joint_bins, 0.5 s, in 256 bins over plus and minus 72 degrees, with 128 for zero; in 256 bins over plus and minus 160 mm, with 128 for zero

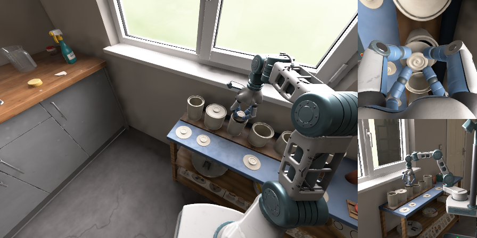R joints 39 -53 17 86 0 75 75, 584 -10 930, 3 1 -100, 48 -88 1, 37, tips 0 -28 156, 27 0 156, 0 27 155, -28 0 156. Torso joints 472. Base. Camera 18 181 1443, 66 15 -74, 22 -97 0

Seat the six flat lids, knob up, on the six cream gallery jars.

126 132 132 123 128 131 126 35 128 128 128 128 128 128 128 128 128 128 128 128 128 128 128 128
